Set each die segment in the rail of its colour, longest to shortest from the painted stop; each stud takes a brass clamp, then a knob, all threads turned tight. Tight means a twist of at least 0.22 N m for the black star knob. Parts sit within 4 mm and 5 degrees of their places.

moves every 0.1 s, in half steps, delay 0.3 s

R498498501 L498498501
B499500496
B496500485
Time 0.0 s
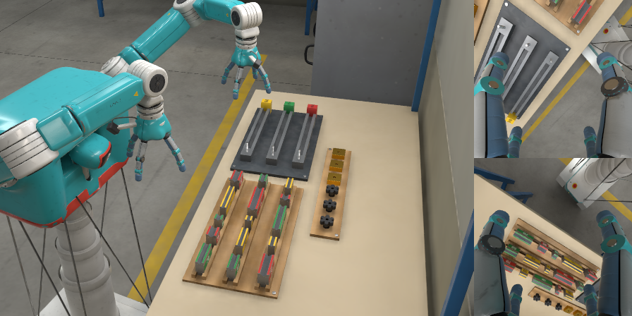C535 R448683514499600500542500591126t500427623i572500623m500572623r428500623e395642466 L504685615500600501458501409126t500573623i573500623m500427623r427500623e461644672

B492500470
R493494500 L494494499 B488500456
B485498444
B483497434
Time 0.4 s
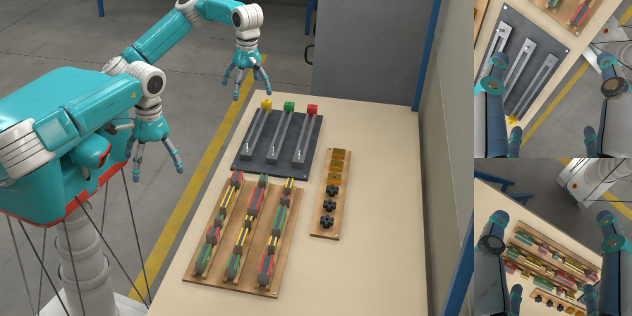C535 R445683512499600500546500589126t500427623i572500623m500572623r428500623e389642466 L504685610500600501454501411126t500573623i573500623m500427623r427500623e464644669

R500500500 L502498499 B481496424
L499498498 B480494417
R497498499 B481493413
L500498500 B483491411
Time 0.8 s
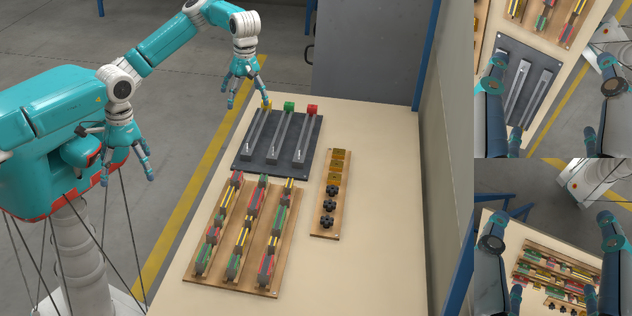C535 R428683506499600500559500581126t500427623i572500623m500572623r428500623e366642469 L502685593500600501441501419126t500573623i573500623m500427623r427500623e471644657

B485489417
B488488425
B492486439
B497484457
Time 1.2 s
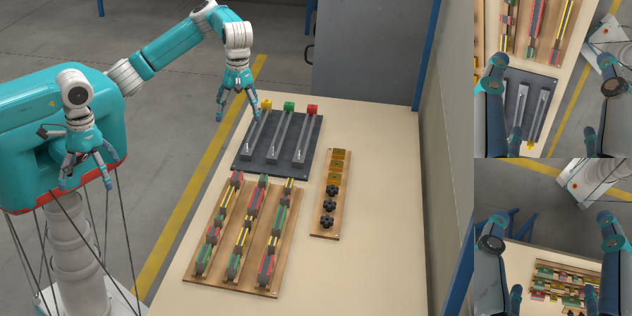C535 R408683501499600500572500569126t500427623i572500623m500572623r428500623e341642476 L496684574500600501428501431126t500573623i573500623m500427623r427500623e477644643

R502498499 L500500500
R503498501 L501498502
hold
L498494508
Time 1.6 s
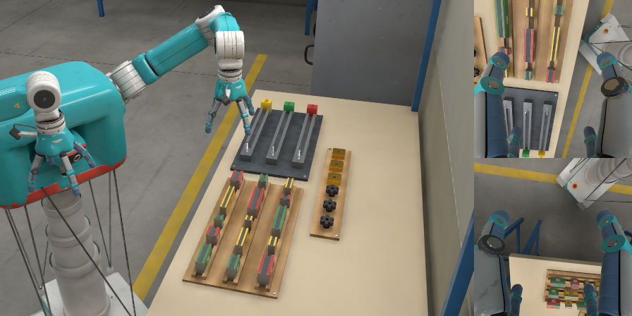C535 R396683498499600501580500560126t500427623i572500623m500572623r428500623e327642481 L492685560500600501420501440126t500573623i573500623m500427623r427500623e482644631

hold
hold
hold
hold
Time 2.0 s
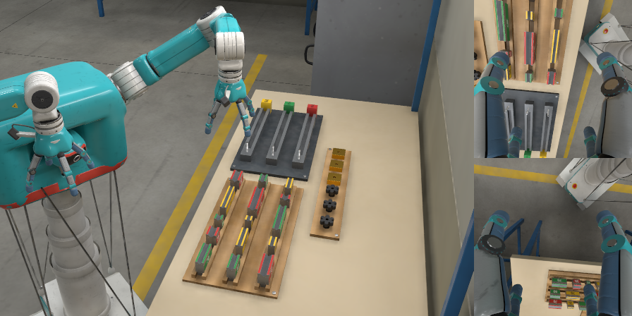C535 R397683498499600500580500560126t500427623i572500623m500572623r428500623e327642481 L493684561500600501420501440126t500573623i573500623m500427623r427500623e482644631

L497498502
hold
L501496502 B503500502
B513500509
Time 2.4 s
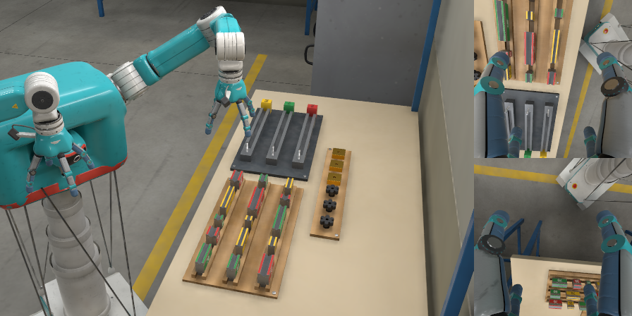C535 R397683498499600500580500560126t500427623i572500623m500572623r428500623e327642481 L493684561500600501420501440126t500573623i573500623m500427623r427500623e482644631

B527501518
L503502493 B540502535
R508502495 B549503550
B555505555
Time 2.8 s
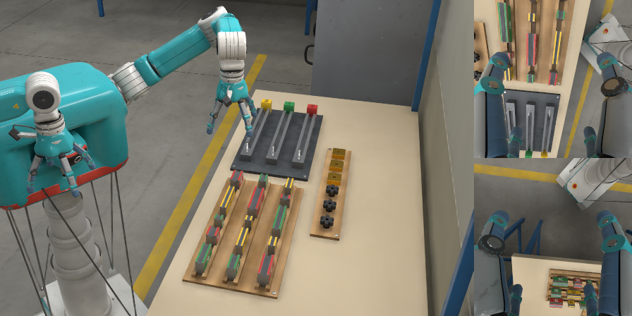C535 R400682494500600500580500560126t500427623i572500623m500572623r428500623e331642476 L496684557501600500420501440126t500573623i573500623m500427623r427500623e486644626

B558507552
L500498500 B556508542
B548509530
B537510514
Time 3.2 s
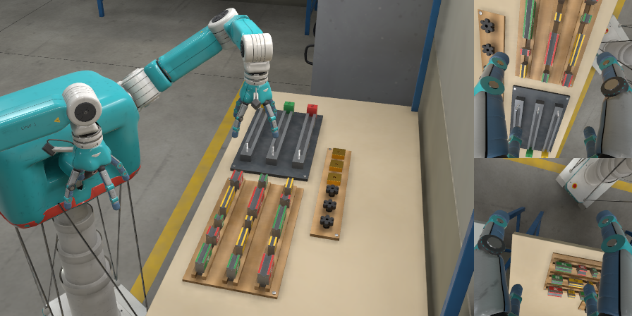C535 R428683483499600500570500571126t500427623i572500623m500572623r428500623e362642455 L514684559500600501430501429126t500573623i573500623m500427623r427500623e493644627

R490494506 L492494505 B524511493
hold
L494494502
hold
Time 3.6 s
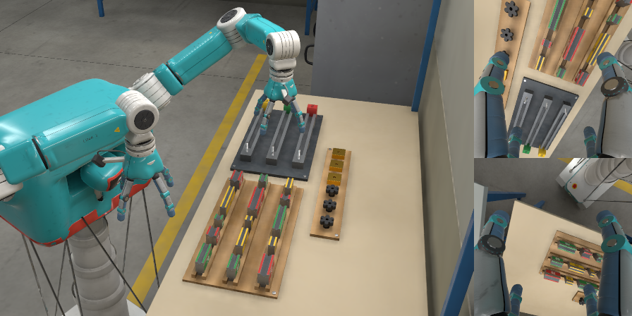C535 R450683477499600500562501579126t500427623i572500623m500572623r428500623e386642442 L526685562500600501438501421126t500573623i573500623m500427623r427500623e497644628

hold
hold
hold
hold
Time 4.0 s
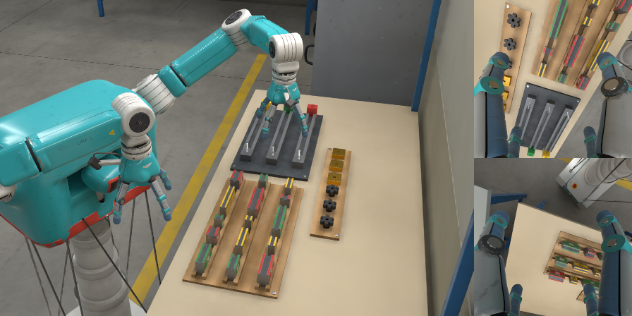C535 R447683475499600500565500576126t500427623i572500623m500572623r428500623e383642442 L527684557500600501435501424126t500573623i573500623m500427623r427500623e501644623

hold
hold
hold
R485498491 L486508500500504500500t500494500i494500500m500506500r506500500 B500500500
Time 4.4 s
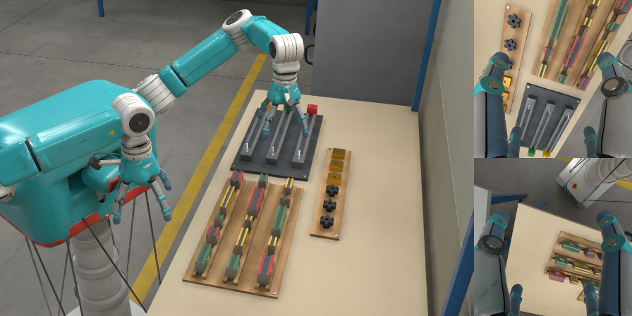C535 R447683475499600500565500576126t500427623i572500623m500572623r428500623e383642442 L527684557500600501435501424126t500573623i573500623m500427623r427500623e501644623

R473498480 L470522498500508500500t500488500i488500500m500512500r512500500
R466498469 L460534493500508500500t500488500i488500500m500512500r512500500
R456496469 L446540494500510500500t500491500i489500500m500511500r511500500
R452494466 L435550494500512500500t500494500i489500500m500511500r511500500
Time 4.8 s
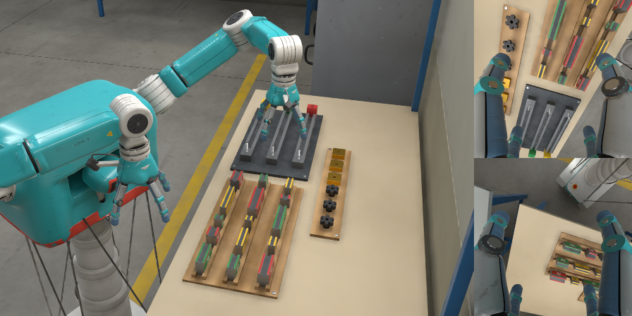C535 R445683472499600500565500576126t500427623i572500623m500572623r428500623e380643440 L525687556500600501433501426120t500567624i567500624m500433624r433500624e502645623

R452498459 L431558489500512500500t500495500i489500500m500511500r511500500
R450500456e441504478 L430562488498512501500t500495500i489500500m500511500r511500500
R446498456 L427562490498510501500t500494500i489500500m500511500r511500500
R445496459 L428562491500510500500t500493500i489500500m500511500r511500500
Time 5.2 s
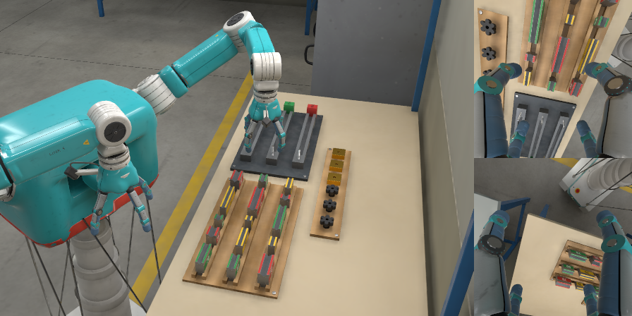C535 R435683464499600500565500576126t500427623i572500623m500572623r428500623e370645434 L511699554500600501427501432096t500556624i553500624m500447624r447500624e502647625

R446498456 L434566490500512500500t500492500i488500500m500512500r512500500e508502479
R449498454 L447574491498512501500t500491500i489500500m500511500r511500500e510506475
R451498457 L459578495498512501500t500491500i495500500m500505500r505500500e515514471
R455496463 L477574498500512500500t500489500i496500500m500504500r504500500e519520474
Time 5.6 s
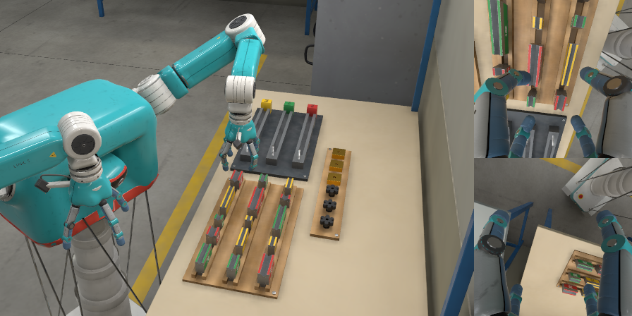C535 R423683454500600501565500576126t500427623i572500623m500572623r428500623e356647430 L496714552500600501421501438075t500548624i540500624m500460624r460500624e503648622

R457498466498500501500 L493564500500510500500t500497499i494500498m500506498r506500498e516522480
R464498470 L498548501498510501500t500488497i480500494m500520494r520500494e511518488
R472498478 L499532503498508501500t500497499i497500499m500503499r503500499
R481496489 L501516502500504500500t500488498i489500497m500511497r511500497
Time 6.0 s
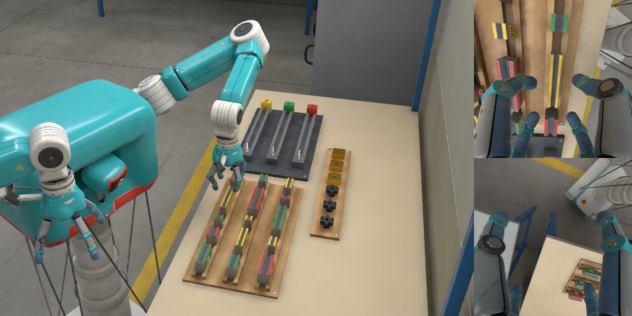C535 R413683445499600500565500576126t500427623i572500623m500572623r428500623e345649429 L490730551500600501416500445057t500537623i533500623m500467623r467500623e507651617

Lt500501502i510500503m500490503r490500503
Lt500501501
Lt500504501
hold
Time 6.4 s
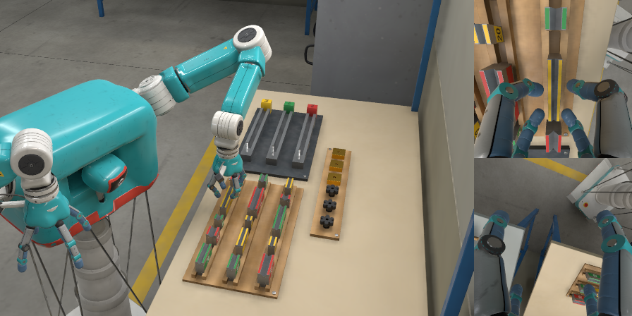C535 R409683442499600500565500576126t500427623i572500623m500572623r428500623e340650429 L490735551500600500414500449039t500529622i523500621m500477621r477500621e508653615

hold
L498496501
R498496501 L498494501
hold
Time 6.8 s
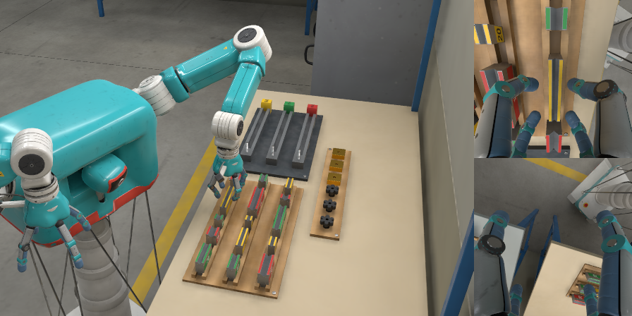C535 R409683442499600500565500576126t500427623i572500623m500572623r428500623e340650429 L490735551500600500414500449052t500533623i533500623m500467623r467500623e508653615

R498496501
L498498501
hold
L497504502t500496500i494500500m500506500r506500500
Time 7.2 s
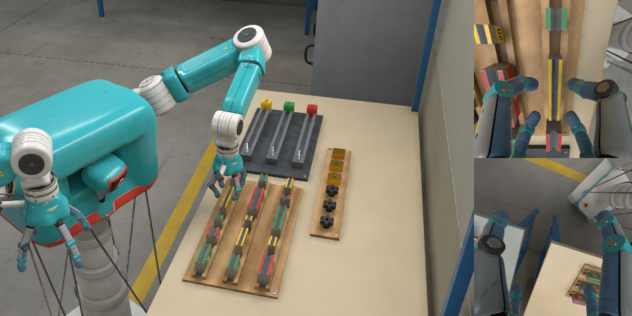C535 R409683442499600500565500576126t500427623i572500623m500572623r428500623e340650429 L490734551500600500414500449052t500533623i533500623m500467623r467500623e508653616

L495516503500502500500
L495524503t500496501
L498526501t500496501i494500500m500506500r506500500
L500524500t500495500i494500500m500506500r506500500
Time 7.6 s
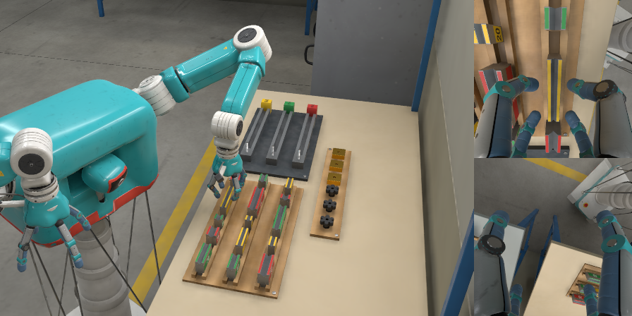C535 R409683442499600500565500576126t500427623i572500623m500572623r428500623e341650429 L490736551500600500414500449046t500530623i529500623m500471623r471500623e508654615

L498518501t500494500i494500500m500506500r506500500
L498508501t500494500i494500500m500506500r506500500
Lt500494500i494500500m500506500r506500500
Lt500494500i494500500m500506500r506500500
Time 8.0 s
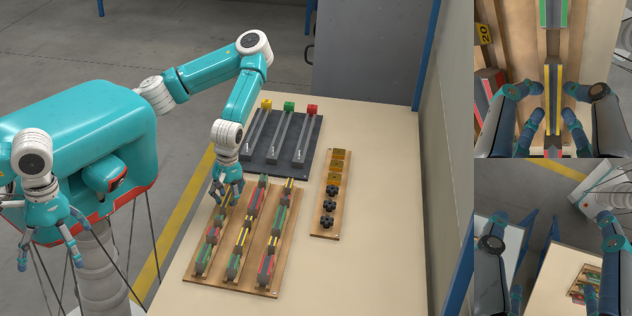C535 R409683442499600500565500576126t500427623i572500623m500572623r428500623e341650429 L490742551500600500414500449034t500524623i523500623m500477623r477500623e510656613

L498498501t500498499i497500499m500503499r503500499
Lt500488494i482500491m500518491r517500491
Lt500479487i469500479m500531479r531500479
Lt500473481i462500469m500538469r538500469
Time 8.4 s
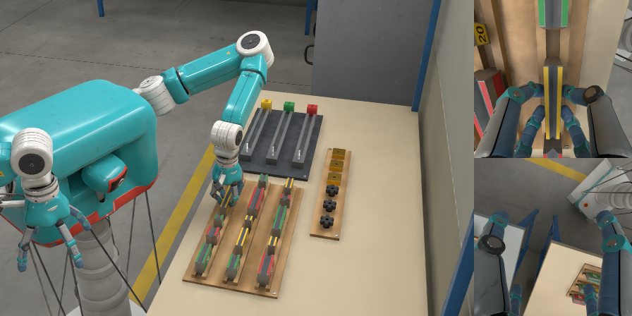C535 R409683442499600500565500576126t500427623i572500623m500572623r428500623e341650429 L489742551500600500414500449027t500520624i520500624m500480624r480500624e510657613

Lt500474482i463500471m500537471r536500471
Lt500475483
Lr536500472
Lt500476484
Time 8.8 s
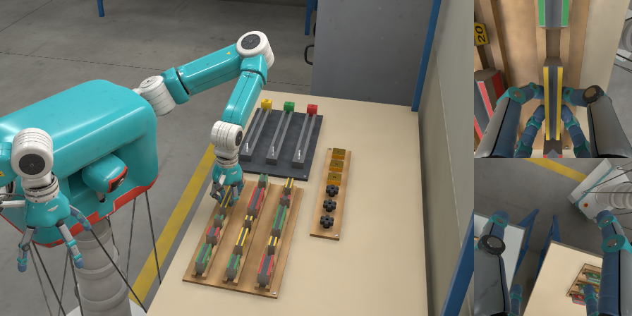C535 R409683442499600500565500576126t500427623i572500623m500572623r428500623e341650429 L490743551500600500414500449022t500517622i518500623m500482623r482500623e510657613

hold
hold
L498482501
L498466501t500478486i466500474m500534474r534500475
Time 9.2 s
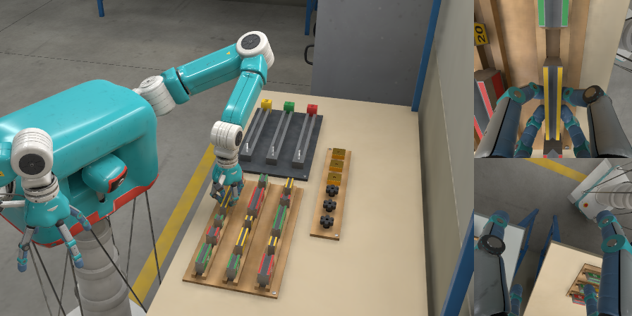C535 R409683442499600500565500576126t500427623i572500623m500572623r428500623e341650429 L490743551500600501414500449022t500517622i518500623m500482623r482500623e510657613

L498446501t500477486i465500473m500535473r535500474
L500430504t500476484i463500471m500537471r536500472
L510424527e476476556
L519430552e471488580
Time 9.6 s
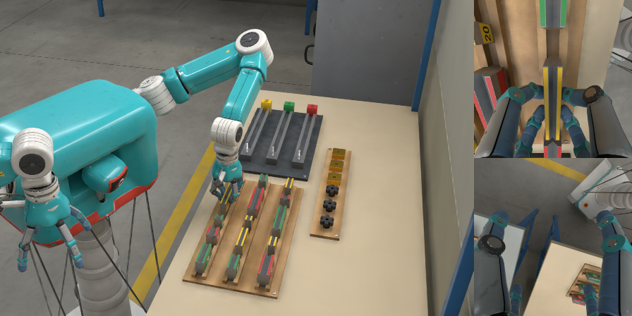C535 R409683442499600500565500576126t500427623i572500623m500572623r428500623e341650429 L489737552500600501414500449022t500517622i518500623m500482623r482500623e509655615

R498496504 L526454578e468510601
L534478594e462528612
L536492601e453538613
L534496602e446544606
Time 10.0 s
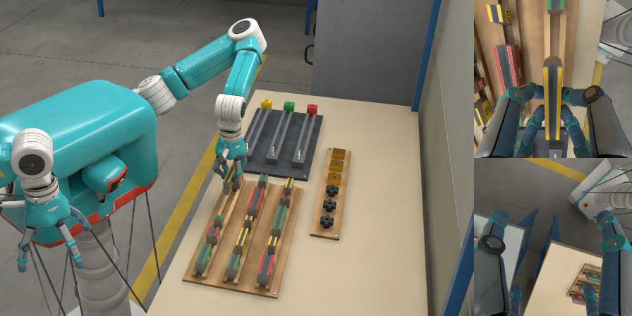C535 R409683442499600500565500576126t500427623i572500623m500572623r428500623e341650429 L494724562500600500414500449022t500517622i518500623m500482623r482500623e503653632

L534496602
L532496603
L529496605
L526494604e424552570
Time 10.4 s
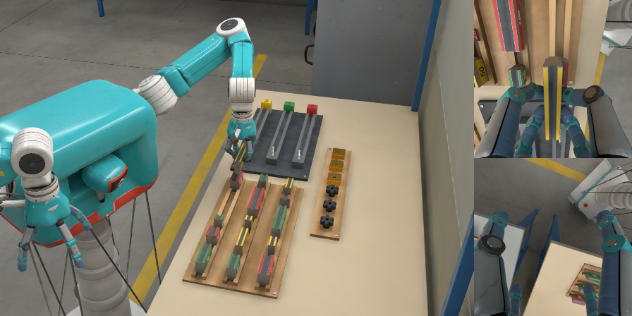C535 R409682442499600500565500576126t500427623i572500623m500572623r428500623e341650429 L502723584499600500414499449022t500517622i518500623m500482623r482500623e491662655

L523494606e423554558
L522494605
L520496606
L520496606e430512528
